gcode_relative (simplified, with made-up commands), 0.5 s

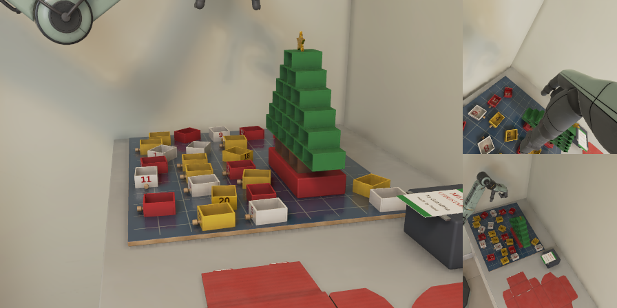R 707 116 355, -3 -2 -100, 100 6 -3, 76, tips 20 -10 148, 20 117 150, 8 53 90, -14 48 80. Base. Camera 460 -938 363, 22 93 -31, 97 -23 -1

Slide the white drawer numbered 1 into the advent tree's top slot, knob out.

G91 G1 X25.6 Y-47.5 Z-49.1 A-9.2 B15.4 C27.4 S47.4
M100 (thumb) 0.2 16.1 0.6
M100 (index) 0.0 -17.5 0.3
